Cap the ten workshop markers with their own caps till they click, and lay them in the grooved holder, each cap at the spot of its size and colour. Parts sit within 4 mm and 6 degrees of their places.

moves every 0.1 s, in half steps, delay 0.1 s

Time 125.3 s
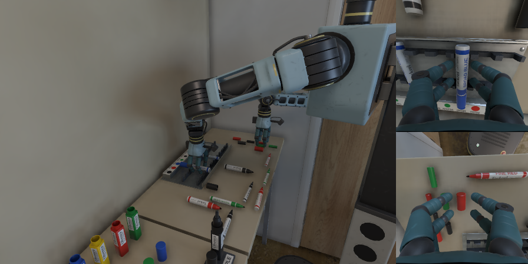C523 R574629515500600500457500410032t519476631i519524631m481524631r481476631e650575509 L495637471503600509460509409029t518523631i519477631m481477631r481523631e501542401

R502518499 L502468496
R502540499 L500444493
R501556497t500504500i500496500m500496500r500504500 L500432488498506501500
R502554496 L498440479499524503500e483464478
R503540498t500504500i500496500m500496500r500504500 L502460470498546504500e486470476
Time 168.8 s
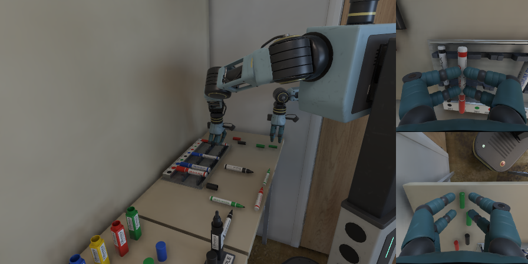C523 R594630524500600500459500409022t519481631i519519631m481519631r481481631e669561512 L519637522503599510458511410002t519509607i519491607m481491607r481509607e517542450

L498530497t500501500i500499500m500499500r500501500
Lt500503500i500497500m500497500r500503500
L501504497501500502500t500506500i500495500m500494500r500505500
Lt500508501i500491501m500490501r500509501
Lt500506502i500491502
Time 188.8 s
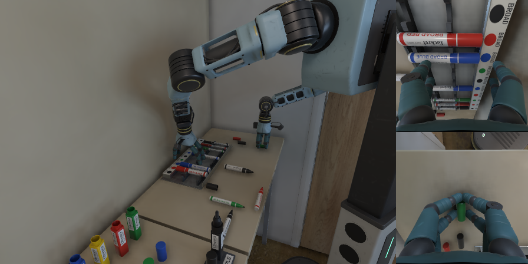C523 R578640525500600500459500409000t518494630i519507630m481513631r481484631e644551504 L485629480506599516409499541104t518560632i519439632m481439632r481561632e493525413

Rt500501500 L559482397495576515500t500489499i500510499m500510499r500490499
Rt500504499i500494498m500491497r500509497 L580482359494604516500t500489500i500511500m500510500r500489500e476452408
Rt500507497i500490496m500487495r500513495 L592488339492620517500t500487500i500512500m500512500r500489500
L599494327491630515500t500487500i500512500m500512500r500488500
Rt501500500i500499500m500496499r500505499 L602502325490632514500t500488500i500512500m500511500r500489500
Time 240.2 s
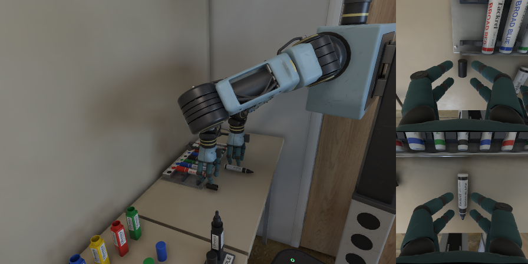C523 R536629473500600500541500591029t519478631i519523631m481523631r481477631e597554515 L506629442501600500541500591031t519524631i519476631m481476631r481524631e503539374

hold
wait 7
R503508501 L503506501
R503518501 L503518501
R501540502 L504540499
R501556502 L503556498t500495500i500504500m500505500r500496500
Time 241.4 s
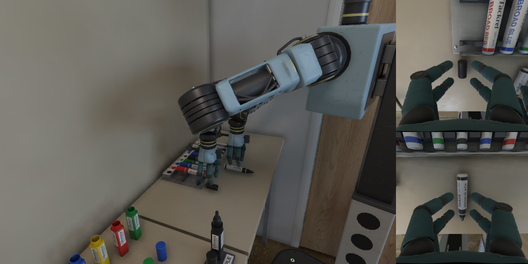C523 R536631473500600500541500591029t519478631i519523631m481523631r481477631e597555514 L506631442501600500541500591031t519524631i519476631m481476631r481524631e504540375

R501554502 L503554498
R502542499501500502500t500505500i500495500m500495500r500505500 L502542499t500495500i500504500m500505500
R503522501 L503522501t500495500i500504500m500505500r500496500
Rt500505500i500495500m500495500r500505500 Lt500495500i500504500m500505500r500496501
Rt500505500i500495500m500495500r500505500 Lt500495500i500504500m500505500
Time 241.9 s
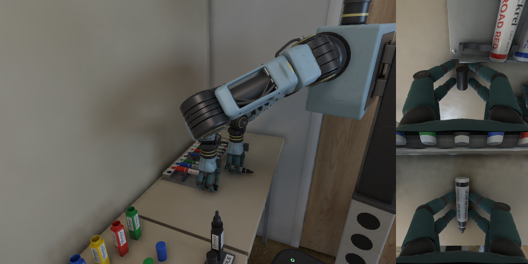C523 R536640473500600500541499591021t519482631i519519631m481519631r481481631e597558511 L506640442501600499541500591020t519517631i519481631m481482631r481520631e504544378

Rt500503500i500495500m500495500r500505500 Lt500495500i500504500m500499500r500501500
Rt500501500i500498500m500499500r500501500 Lt500495500i500504501
Rt500518492i500473487m500474487r500525487 Lt500495500i500504501
Rt500532479i500454465m500455466r500545466 Lt500495500i500505500
Rt499540468i500448445m500448446r500552446 Lt500495500i500506500
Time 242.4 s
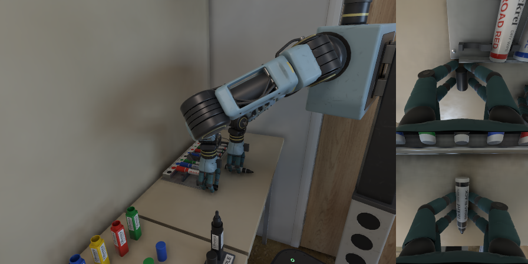C523 R536640473500600500541500591016t519485631i519516631m481516631r481484631e597558511 L506640442501600500541500591007t519510631i519486631m481481631r481520631e504544378

Rr500551447 Lt500495500i500506500
Rt500538471r500550448 Li500505500
Rr500549449 Lt500499499i500502499m500502499r500499500
Lt500496498i500507497m500508498r500493499
Lt500492496i500512494m500513496r500488496
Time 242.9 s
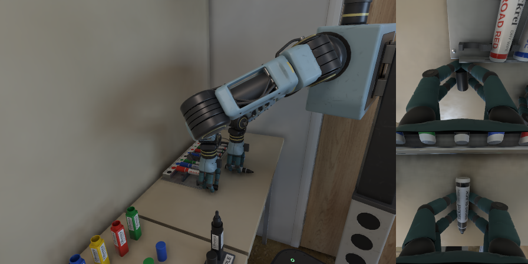C523 R536640473500600500541500591014t519486629i519516631m481516631r481486630e597558511 L506640442501600500541500591000t519505631i519492631m481482631r481520631e504544378

Lt500491496i500514493m500514495r500486495
R503490501 Li500513494
R503476501 Lr500487496
R503452501
R503434501500502500500
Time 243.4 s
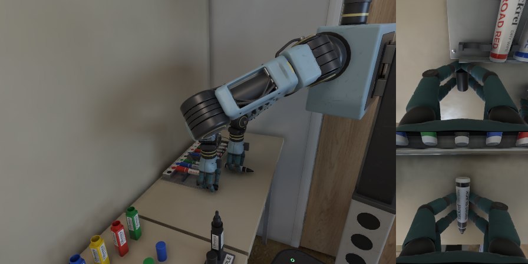C523 R536638473500600500541500591014t519486629i519516631m481516631r481486630e597558511 L506640442501600500541500591000t519504631i519493631m481484631r481518631e504544378

R503434505499508503500
R506448508499514506500
R507470514498526511500 L502490499t500494497i500509496m500509497r500492497
R509486518497534514500 L502476499t500498499i500504498m500504499r500496499
R512496521495540515500 L503452501
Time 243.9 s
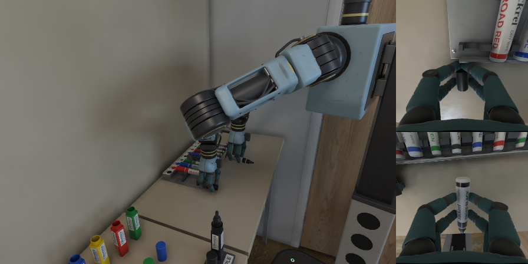C523 R536627475496600500549502587014t519486629i519516631m481516631r481486630e599554517 L506639442501600500541500591000t519504631i519493631m481484631r481518631e504544378

R512498521494542516500t499537473i500448445m500449446 L506432501500496500500t500497498i500506497m500507498r500493498
R512500521492542517500 L517434503499478498500t500493497i500511495m500512496r500488496
R510500522492542517500 L530448506499454496500t500492496i500513494m500513495r500487495
R510500522492542517500 L552470509497420492500t500491496
R511500524491542515500 L566486514498394489500e503512508
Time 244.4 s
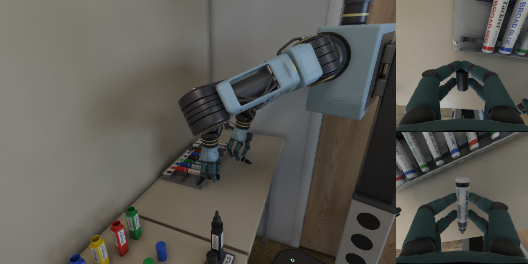C523 R537627479484599498572513569014t518486630i519516631m481516631r481486630e606556523 L509628443502600500527500596000t519504630i519493631m481484631r481518631e504540374

R511500524489542517500 L578496516494376487500e503518512
R511500524488542518500 L583498517493368486500m500513495
R511500524488542518500 L586500518490364485500
R512500521487542516500 L586498518487364484500
R512500518485540517500 L585500520483364485500
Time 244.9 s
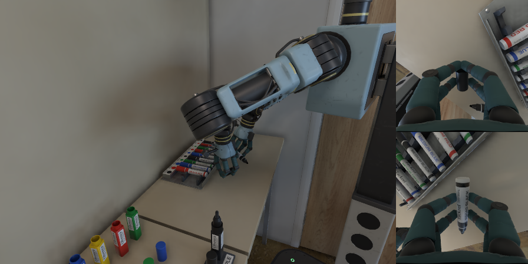C523 R539627484472596497586526543014t518486630i519516631m481516631r481486630e615559528 L524627446510599501444505583000t519504630i519493631m481484631r481518631e505544376

R512500514484540515500 L583498524480366484500t500498499i500504498m500504498r500496499
R512500504484538515500 L579500532480372484500e512538533
R512500497485534514500 L570500538481384486500t500499499
R511500491488526510500 L554500534486414490500t500495498i500509496m500509497r500491497
R506498491493516507500 L535498525488444493500t500492496i500513494m500514495r500487495
